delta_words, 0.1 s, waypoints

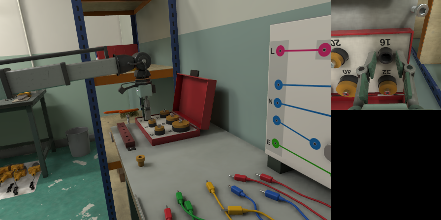R -103 267 933, 0 100 0, -33 0 95, 36. Camera 310, -2 26 97, 100 8 0

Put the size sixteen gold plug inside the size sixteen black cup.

R left 5 up 20 near 19
